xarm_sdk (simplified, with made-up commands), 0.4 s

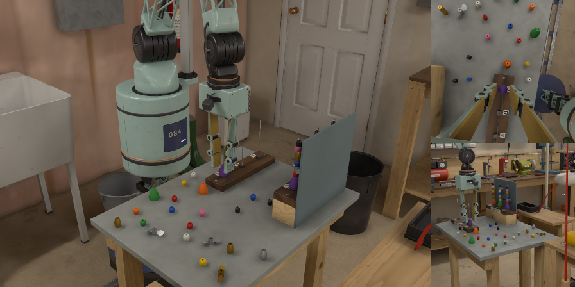R 560 -193 75, 0 0 -100, -100 0 0, 38. Camera 1332 -1043 682, -62 66 -43, 73 69 1
arm.set_servo_cartesian([560.0, -193.1, 75.2, -179.9, -0.2, -89.9])
arm.set_gripper_position(185)

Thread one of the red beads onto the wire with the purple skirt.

arm.set_servo_cartesian([560.2, -193.9, 146.6, -180.0, -0.2, -89.9])
